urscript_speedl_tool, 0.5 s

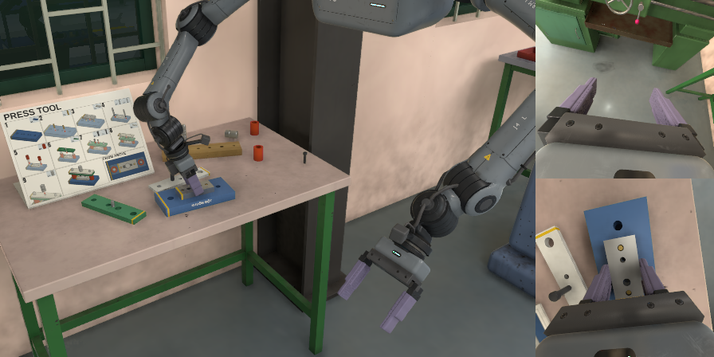R -213 806 1420, 29 94 16, 48 0 -88, 50. L 182 660 733, -59 67 -44, -60 0 80, 94. Base. Camera 854, 1 48 88, 100 -1 0

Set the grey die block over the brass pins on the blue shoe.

speedl(in_tool([-0.001, 0.000, 0.004, 0.00, 0.00, 0.00]), a=5) # right
rq_move(93) # right
speedl(in_tool([0.000, 0.000, 0.000, 0.00, 0.00, 0.00]), a=5) # left
rq_move(0) # left
set_base([0.000, 0.000, 0.000])
